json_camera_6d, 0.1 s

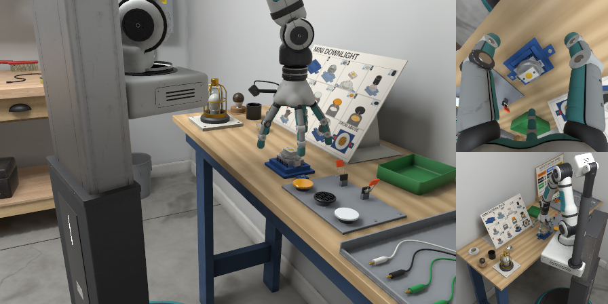R 161 -36 998, 2 93 37, 92 -16 37, 158, tips 0 -87 147, 84 -27 147, 52 72 147, -52 72 147, -84 -27 147. Base. Camera 405, 0 -93 -36
{"arm": {"position": [0.161, -0.036, 0.998], "rotation": [-0.400, -0.330, 0.855, 0.917, -0.161, 0.366], "gripper": 0.158, "thumb": [0.000, -0.087, 0.147], "index": [0.084, -0.027, 0.147], "middle": [0.052, 0.072, 0.147], "ring": [-0.052, 0.072, 0.147], "little": [-0.084, -0.027, 0.147]}, "base": [0.000, 0.000, 0.000]}

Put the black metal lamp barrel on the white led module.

{"arm": {"position": [0.156, -0.053, 1.026], "rotation": [-0.510, -0.311, 0.802, 0.860, -0.200, 0.469], "gripper": 0.144, "thumb": [0.000, -0.077, 0.147], "index": [0.076, -0.024, 0.147], "middle": [0.047, 0.064, 0.147], "ring": [-0.047, 0.064, 0.147], "little": [-0.076, -0.024, 0.147]}, "base": [0.000, 0.000, 0.000]}
